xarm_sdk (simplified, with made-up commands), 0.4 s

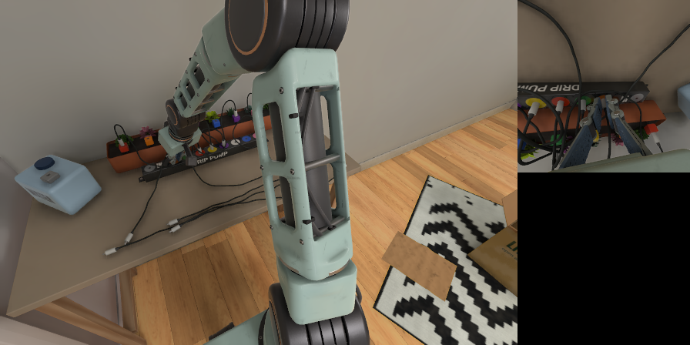R 622 100 841, 51 19 -84, -35 94 0, 11. Base. Camera -9 100 1347, 63 -30 -71, -43 -90 0
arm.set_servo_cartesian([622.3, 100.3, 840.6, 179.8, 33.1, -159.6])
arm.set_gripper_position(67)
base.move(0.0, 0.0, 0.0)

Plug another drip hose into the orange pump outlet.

arm.set_servo_cartesian([622.8, 101.3, 841.7, 179.8, 33.0, -159.6])
arm.set_gripper_position(162)
base.move(0.1, 0.0, 0.0)
